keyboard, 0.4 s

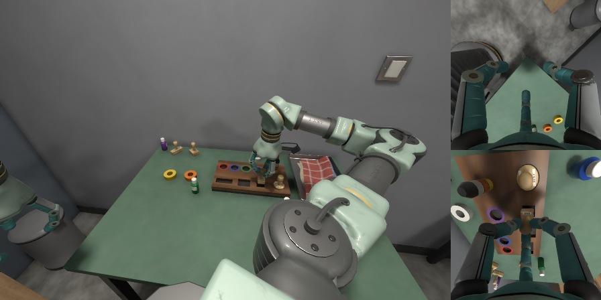R 140 433 494, -1 100 9, -65 6 -76, 16, tips 0 -16 146, 14 8 146, -13 8 146. L -423 349 197, -20 98 -4, -88 -17 44, 67, tips 0 41 146, 36 -21 147, -36 -21 146. Base. Head -60 34. Camera 533, 0 57 82, 100 0 0

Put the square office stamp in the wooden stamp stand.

R> f4 w1 x15
